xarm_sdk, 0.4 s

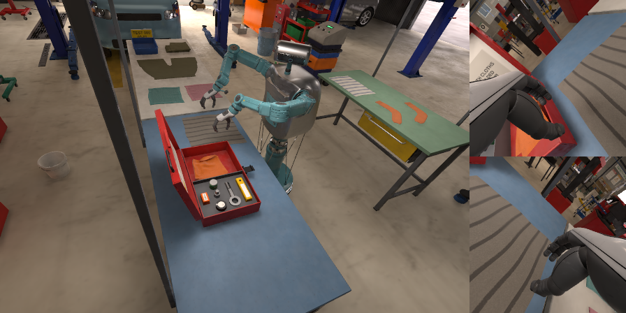R 533 -240 111, 0 0 -100, 100 -3 0, 52, tips 15 13 124, 21 80 125, 4 80 125. L 546 99 156, 0 0 -100, -100 3 0, 52, tips 15 -14 124, 21 -80 125, 4 -80 126. Base. Camera 965 1197 1030, -32 -66 -68, -93 36 9
right.set_servo_cartesian([532.7, -239.6, 110.6, 179.9, 0.0, 88.1])
right.set_gripper_position(462)
right.move_thumb(15.0, 13.1, 124.5)
right.move_index(21.3, 80.3, 125.5)
right.move_middle(4.3, 80.2, 124.9)
left.set_servo_cartesian([545.9, 99.2, 156.4, -179.9, 0.2, -92.0])
left.set_gripper_position(459)
left.move_thumb(14.8, -13.6, 124.3)
left.move_index(21.0, -80.4, 125.2)
left.move_middle(4.1, -80.4, 125.6)
base.move(0.0, 0.0, 0.0)

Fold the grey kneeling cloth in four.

right.set_servo_cartesian([533.0, -238.8, 110.7, 179.9, 0.1, 88.1])
right.set_gripper_position(460)
right.move_thumb(15.3, 13.1, 124.8)
right.move_index(21.5, 80.9, 125.5)
right.move_middle(4.3, 80.1, 124.9)
left.set_servo_cartesian([546.3, 100.1, 156.1, -180.0, 0.1, -92.0])
left.move_thumb(14.9, -13.7, 124.3)
left.move_index(20.8, -80.6, 125.9)
left.move_middle(3.8, -81.1, 125.2)
base.move(-6.4, -32.0, 0.0)
